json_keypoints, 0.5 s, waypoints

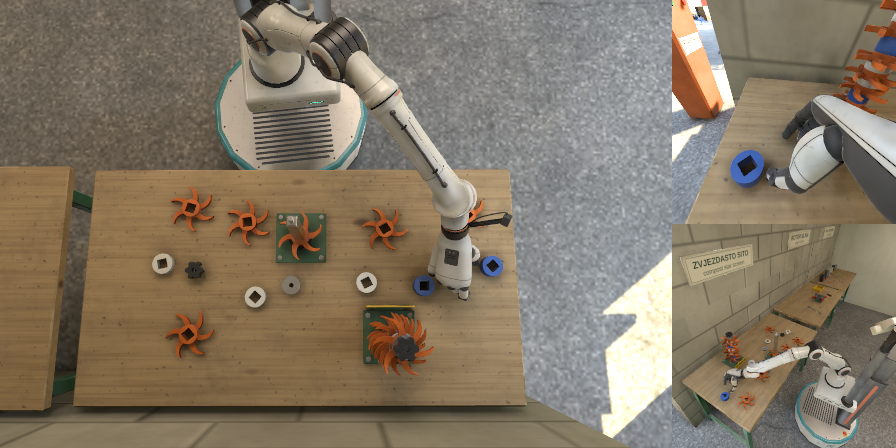R 779 469 26, 19 43 -88, 91 -41 0, 43, tips 22 22 177, 22 110 178, 9 61 106, -14 57 94, -30 56 84. Base. Camera 800 103 1214, -17 2 -98, 11 99 0
{"arm": {"points": [756.7, 417.0, 131.8, 750.9, 481.4, 26.0, 808.1, 455.8, 25.8], "thumb": [21.8, 21.9, 176.6], "index": [21.6, 110.3, 178.3], "middle": [9.0, 61.4, 105.7], "ring": [-13.7, 57.1, 94.0], "little": [-29.8, 55.8, 84.4]}, "base": [0.0, 0.0, 0.000]}

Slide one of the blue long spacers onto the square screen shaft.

{"arm": {"points": [739.3, 455.5, 184.9, 729.1, 521.8, 79.1, 794.9, 492.4, 78.9], "thumb": [21.8, 15.9, 176.6], "index": [21.6, 117.3, 178.3], "middle": [9.0, 61.4, 105.8], "ring": [-13.7, 57.1, 94.2], "little": [-29.5, 55.8, 84.4]}, "base": [0.0, 0.2, 0.000]}
